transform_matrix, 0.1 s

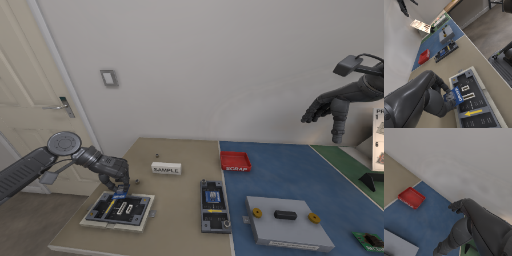R 534 -326 310, 0 0 -100, 100 0 0, 96, tips 15 -12 123, 21 106 124, 4 106 125, -13 107 122, -28 104 102. L 446 298 88, 1 0 -100, -19 98 0, 7, tips 15 -30 124, 15 -60 125, 7 -45 63, -11 -43 56, -22 -42 51. Base. Camera 167 9 499, 87 9 -48, 10 -100 -1
right matrix: 0.000 1.000 -0.003 0.534 1.000 0.000 0.001 -0.326 0.001 -0.003 -1.000 0.310; gripper: 0.096; thumb: 0.015 -0.012 0.123; index: 0.021 0.106 0.124; middle: 0.004 0.106 0.125; ring: -0.013 0.107 0.122; little: -0.028 0.104 0.102
left matrix: -0.981 -0.194 0.011 0.446 -0.194 0.981 0.002 0.298 -0.011 0.000 -1.000 0.088; gripper: 0.007; thumb: 0.015 -0.030 0.124; index: 0.015 -0.060 0.125; middle: 0.007 -0.045 0.063; ring: -0.011 -0.043 0.056; little: -0.022 -0.042 0.051
base: 0.000 0.000 0.000

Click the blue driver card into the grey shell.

right matrix: 0.000 1.000 -0.002 0.534 1.000 0.000 0.002 -0.326 0.002 -0.002 -1.000 0.310
left matrix: -0.999 -0.036 0.002 0.417 -0.036 0.999 0.001 0.281 -0.002 0.001 -1.000 0.067; gripper: 0.000; thumb: 0.016 -0.040 0.121; index: 0.017 -0.050 0.122; ring: -0.010 -0.043 0.056; little: -0.021 -0.041 0.052
